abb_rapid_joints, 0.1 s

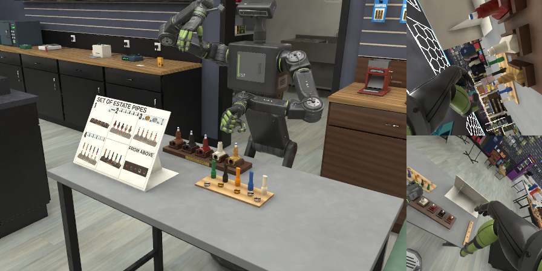R joints 113 35 -61 109 -94 114 -109, 408 -124 448, 0 0 -100, 100 0 0, 96, tips 15 -12 123, 21 106 124, 4 106 125, -13 107 122, -28 104 102. L joints 54 37 -73 113 -15 -89 9, 563 211 160, 53 78 -33, -83 55 -5, 9, tips 17 -30 107, 18 -64 108, 7 -44 74, -10 -41 65, -22 -39 60. Torso joints 472. Base. Camera 1762 934 642, -76 -56 -34, -60 80 1
T_ROB_R: MoveAbsJ [113.4,34.7,-60.7,109.2,-94.0,113.8,-109.3], vmax, fine, tool0;
T_ROB_R: g_MoveTo 96.0;
T_ROB_R: Set_thumb [14.9,-12.0,123.1];
T_ROB_R: Set_index [21.1,105.7,124.2];
T_ROB_R: Set_middle [3.9,106.3,125.3];
T_ROB_R: Set_ring [-12.5,106.7,121.6];
T_ROB_R: Set_little [-28.2,104.4,102.2];
T_ROB_L: MoveAbsJ [54.0,36.5,-73.2,113.0,-14.7,-89.4,8.7], vmax, fine, tool0;
T_ROB_L: g_MoveTo 9.0;
T_ROB_L: Set_thumb [17.4,-29.9,106.6];
T_ROB_L: Set_index [17.6,-64.3,108.0];
T_ROB_L: Set_middle [6.6,-43.6,73.8];
T_ROB_L: Set_ring [-10.4,-41.2,64.9];
T_ROB_L: Set_little [-21.7,-39.3,59.6];
Set_torso [471.9];
Set_base [0.0,0.0,0.0];

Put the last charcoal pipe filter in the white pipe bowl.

T_ROB_L: MoveAbsJ [54.5,36.5,-72.8,113.5,-14.1,-90.0,8.1], vmax, fine, tool0;
T_ROB_L: g_MoveTo 9.4;
T_ROB_L: Set_thumb [17.4,-29.3,107.1];
T_ROB_L: Set_index [17.2,-64.5,107.3];
T_ROB_L: Set_middle [6.6,-43.7,73.7];
T_ROB_L: Set_ring [-10.3,-40.3,65.6];
T_ROB_L: Set_little [-21.4,-39.3,59.5];
